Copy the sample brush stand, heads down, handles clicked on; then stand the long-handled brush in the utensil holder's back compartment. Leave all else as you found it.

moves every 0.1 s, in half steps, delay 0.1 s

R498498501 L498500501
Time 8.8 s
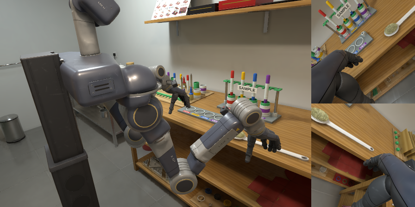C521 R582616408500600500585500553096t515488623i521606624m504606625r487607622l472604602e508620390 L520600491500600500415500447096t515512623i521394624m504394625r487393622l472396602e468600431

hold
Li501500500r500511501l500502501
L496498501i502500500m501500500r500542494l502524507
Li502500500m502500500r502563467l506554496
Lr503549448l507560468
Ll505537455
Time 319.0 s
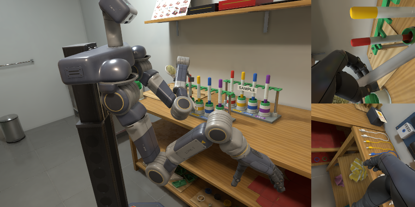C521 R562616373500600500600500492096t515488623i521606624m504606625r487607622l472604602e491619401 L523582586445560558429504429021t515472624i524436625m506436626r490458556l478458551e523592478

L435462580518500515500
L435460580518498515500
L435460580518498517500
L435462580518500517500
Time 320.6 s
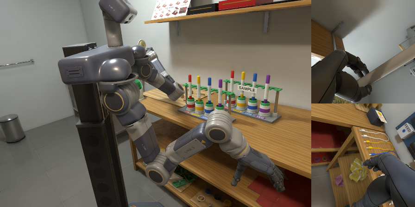C521 R562616373500600500600500492096t515488623i521606624m504606625r487607622l472604602e491619401 L467546658428495569431505428021t515472624i524436625m506436626r490458556l478458551e516594555

L437462577509502510500e441476572
L438466575506502506500e439470566
L444476568506500504500
L452490560
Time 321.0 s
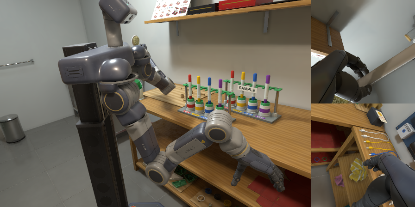C521 R562616373500600500600500492096t515488623i521606624m504606625r487607622l472604602e491619401 L453538675428486568431505428021t515472624i524436625m506436626r490458556l478458551e503588570

L465506543503502501500
L481518525
L493522511
hold
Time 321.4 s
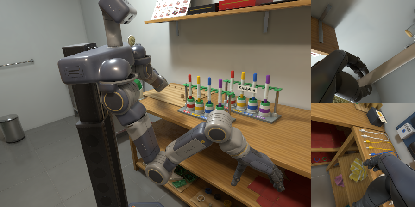C521 R562616373500600500600500492096t515488623i521606624m504606625r487607622l472604602e491619401 L447541684428484568431505428021t515472624i524436625m506436626r490458556l478458551e496588573

L499500498
hold
hold
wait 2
L498498494
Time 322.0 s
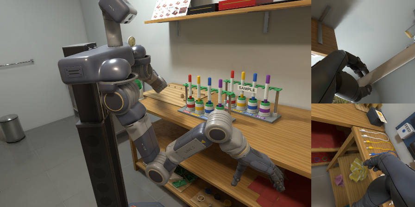C521 R562616373500600500600500492096t515488623i521606624m504606625r487607622l472604602e491619401 L447542684428484568431505428021t515472624i524436625m506436626r490458556l478458551e496588573

hold
hold
L499498496
hold
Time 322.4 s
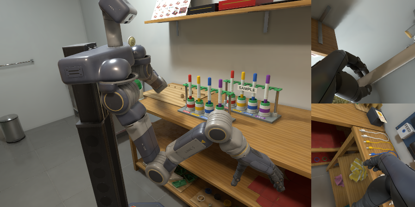C521 R562616373500600500600500492096t515488623i521606624m504606625r487607622l472604602e491619401 L447542683428484568431505428021t515472624i524436625m506436626r490458556l478458551e496589572

hold
L497502499
L496506499
L495508497
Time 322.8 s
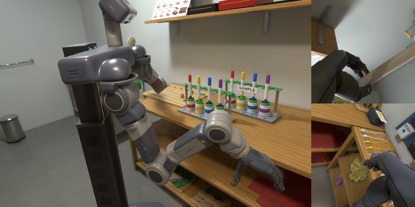C521 R562616373500600500600500492096t515488623i521606624m504606625r487607622l472604602e491619401 L447543683428485568431505428021t515472624i524436625m506436626r490458556l478458551e496589572

L495508497
L495508497
L496510499
L496510499
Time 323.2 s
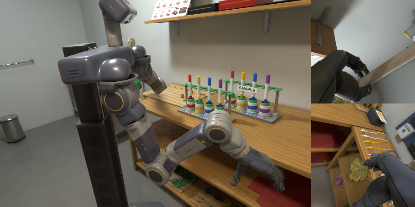C521 R562616373500600500600500492096t515488623i521606624m504606625r487607622l472604602e491619401 L447545683428484568431505428021t515472624i524436625m506436626r490458556l478458551e495591571

L495510497
L495508497
L495508497503500501500
L495510497
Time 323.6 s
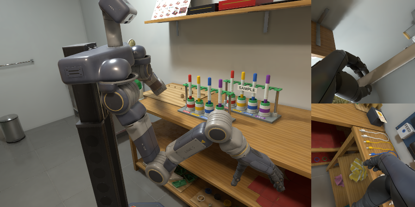C521 R562616373500600500600500492096t515488623i521606624m504606625r487607622l472604602e491619401 L446547683428484568431505428021t515472624i524436625m506436626r490458556l478458551e493593570

L497510499
L499508498
L499508498t502482495i498509498m500509497r500499500
L497508497
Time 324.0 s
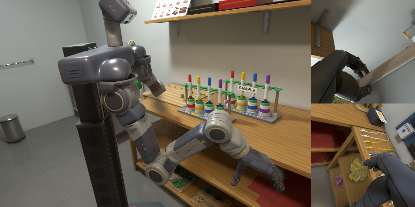C521 R562616373500600500600500492096t515488623i521606624m504606625r487607622l472604602e491619401 L446550684429483568431505428021t515472624i524436626m506436626r490458556l478458551e492594569

L497510497
L497510497
L497508499
L497510499500498500500e508500498
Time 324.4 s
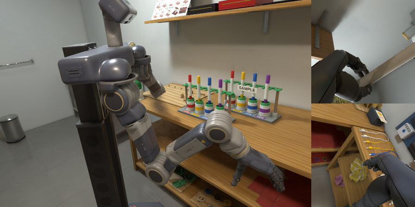C521 R562616373500600500600500492096t515488623i521606624m504606625r487607622l472604602e491619401 L446552683429483568431505428021t516472624i523436626m507436626r490457556l478458551e492596568

L497510497e507502496
L497508499e501506496
L497508499e496506495
L497510499e496506495
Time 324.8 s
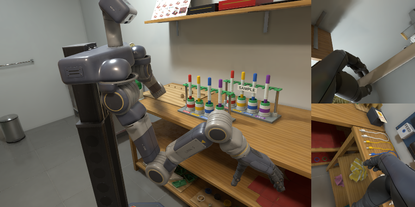C521 R562616373500600500600500492096t515488623i521606624m504606625r487607622l472604602e492619401 L446555684428483567431505428021t516472624i523436626m507436626r490457556l478458551e492597568

L497510497e496506495
L497510497e496508495
L497508499e497506497
L497510499e497506497
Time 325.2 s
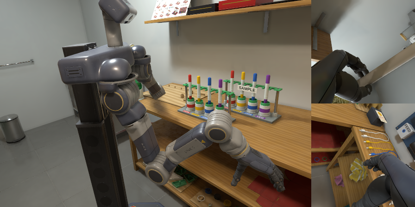C521 R562616373500600500600500492096t515488623i521606624m504606625r487607622l472604602e491619401 L446557684428483567431505428021t516472624i523436626m507436626r490457556l478458551e491598567

L497508499e497504497
Le499502498
hold
L497496497
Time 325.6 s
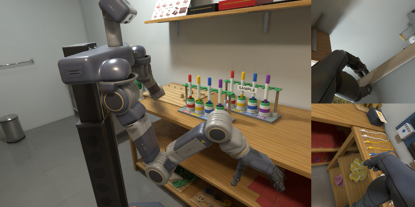C521 R562616373500600500600500492096t515488623i521606624m504606625r487607622l472604602e492619401 L446559684428483567431505428021t516472624i523436626m507436626r490457556l478458551e491599566

hold
hold
L496524499
L496550501
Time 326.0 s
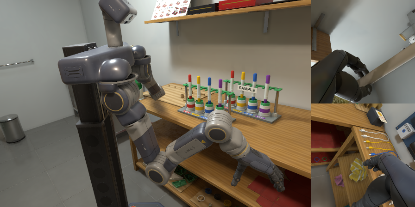C521 R562616373500600500600500492096t515488623i521606624m504606625r487607622l472604602e492619401 L446561684428483567431505428021t516472624i523436626m507436626r490457556l478458551e490600565

L495568504
L495572504
L494570502
L494558502
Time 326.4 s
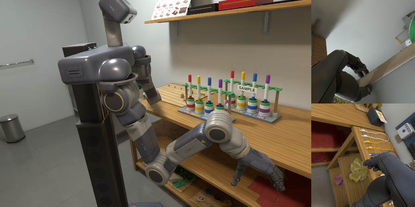C521 R562616373500600500600500492096t515488623i521606624m504606625r487607622l472604602e492619401 L446576685428483567431505428021t516472624i523436626m507436626r490457556l478458551e482607560

L496542501
L496528499
L497518499t500483495i499509497
L497516499
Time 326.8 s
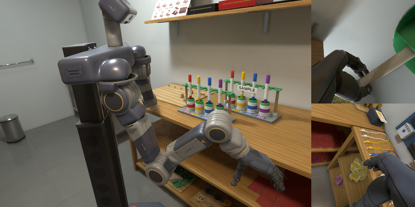C521 R562616373500600500600500492096t515488623i521606624m504606625r487607622l472604602e492619401 L445584685428483567431505428021t515472624i523436626m507436626r490457556l478458551e477609558

L497508499
hold
hold
Lt501487497i500507498m499507497
Lt500496499i500502499m500502499
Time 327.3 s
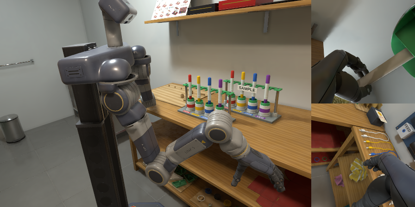C521 R562616373500600500600500492096t515488623i521606624m504606625r487607622l472604602e492619401 L445584685428483567431505428021t514472624i523436626m507436626r490457556l478458551e476609558

L499504498t500501500i500499500m500499500
Lt500502500i499498500m500498500
Lt501503500i500497500m500497500
L501500496t501504500i500496500m500496500
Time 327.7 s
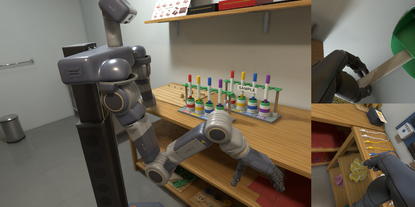C521 R562616373500600500600500492096t515488623i521606624m504606625r487607622l472604602e492619401 L445585685428483567431505428025t514474625i523434626m506434626r490457556l478458551e477609557

L512502486t501510500i500489500m500488500r500502504l500502503
L527504472t500517500i500482500m500481499r500501504l500501504
L543508459t500516500i500482500m500482499r500502507l500501504
L554508447r500500504
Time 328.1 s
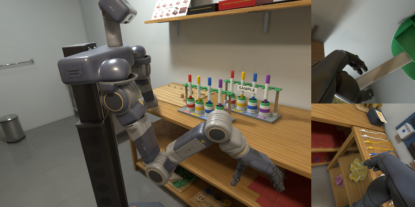C521 R562616373500600500600500492096t515488623i521606624m504606625r487607622l472604602e492619401 L450586681428483567431505428054t515488625i523419626m506418626r490458559l478459554e484612553

L557512444m500496500r500500503l501502504
L552512447r500500502
L539510458r500500502l501501503
L526506471r500500502
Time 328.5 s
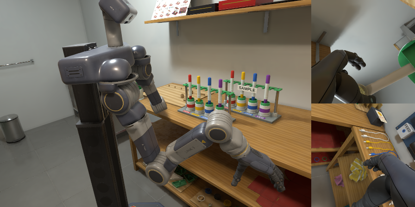C521 R562616373500600500600500492096t515488623i521606624m504606625r487607622l472604602e492619401 L462589670428483568431505428069t515495625i523411626m506411625r490459564l478461558e496614542

L512502484
Lr500501501l500500501
L497498499
hold
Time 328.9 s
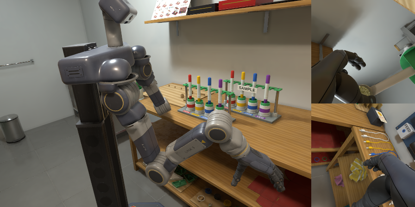C521 R562616373500600500600500492096t515488623i521606624m504606625r487607622l472604602e491619401 L465590667428483567431505428069t515495625i523411626m506411625r490460566l479461559e498615540

hold
hold
hold
hold
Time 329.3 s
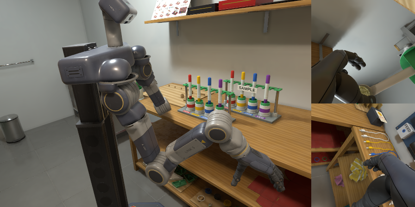C521 R562616373500600500600500492096t515488623i521606624m504606625r487607622l472604602e491619401 L465589667428483567431505428069t515495625i523411626m506411625r490460566l478461560e498614540

hold
hold
hold
hold
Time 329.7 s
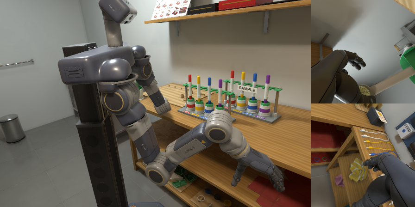C521 R562616373500600500600500492096t515488623i521606624m504606625r487607622l472604602e492619401 L465589667428483567431505428069t515495625i523411626m506411625r490460566l478461560e498614540

done
